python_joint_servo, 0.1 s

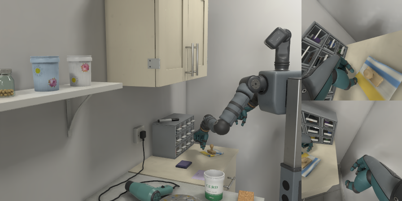R joints 59 28 -82 124 28 -85 84, 380 26 173, -3 17 -98, 99 17 0, 20, tips 15 23 124, 15 71 126, 6 43 75, -10 40 66, -21 39 60. L joints -12 42 -5 110 28 -55 12, 389 287 42, 0 7 -100, -99 13 1, 8, tips 15 -30 125, 15 -62 126, 6 -44 74, -9 -40 66, -21 -39 60. Torso joints 817. Camera -1285 1165 621, 94 -30 -15, -31 -95 -1
right.servo_j([1.024, 0.492, -1.426, 2.171, 0.482, -1.478, 1.473])
right.gripper.move(0.020)
right.move_thumb(0.015, 0.023, 0.124)
right.move_index(0.015, 0.071, 0.126)
right.move_middle(0.006, 0.043, 0.075)
right.move_ring(-0.010, 0.040, 0.066)
right.move_little(-0.021, 0.039, 0.060)
left.servo_j([-0.210, 0.726, -0.089, 1.921, 0.491, -0.953, 0.206])
left.gripper.move(0.008)
left.move_thumb(0.015, -0.030, 0.125)
left.move_index(0.015, -0.062, 0.126)
left.move_middle(0.006, -0.044, 0.074)
left.move_ring(-0.009, -0.040, 0.066)
left.move_little(-0.021, -0.039, 0.060)
torso.move(0.817)

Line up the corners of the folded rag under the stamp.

right.move_index(0.015, 0.071, 0.125)
right.move_middle(0.006, 0.044, 0.075)
right.move_little(-0.021, 0.039, 0.059)
left.servo_j([-0.212, 0.721, -0.087, 1.923, 0.485, -0.959, 0.214])
left.move_thumb(0.015, -0.031, 0.125)
left.move_index(0.015, -0.063, 0.126)
